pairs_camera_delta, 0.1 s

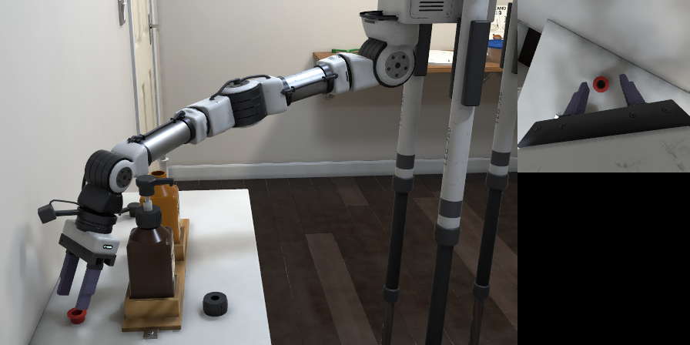R -321 212 1062, -29 96 4, -70 -24 68, 56. Base. Camera 619, 0 -94 -35

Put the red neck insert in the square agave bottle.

position x=+2 y=+12 z=-3 rotation rx=+0.6 ry=+0.0 rz=-0.1 | base forward=+0 left=+0 turn_left=+0.0
